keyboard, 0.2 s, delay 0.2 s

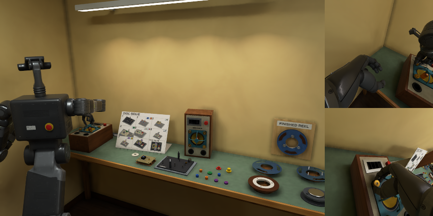R -644 680 2020, 0 100 0, 92 -1 40, 18, tips 15 31 124, 24 63 126, 6 64 125, -10 43 56, -22 41 51. L -888 615 1845, 64 71 30, 42 0 -91, 29, tips 15 -25 124, 24 -68 125, 6 -69 126, -10 -40 66, -21 -39 60. Base. Camera 836, -1 26 96, 100 2 0

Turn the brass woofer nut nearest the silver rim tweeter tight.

R> q22 z10 thumb 0 -2 0 index -1 4 0 middle 0 3 0 ring 0 -1 4 little 1 -3 3
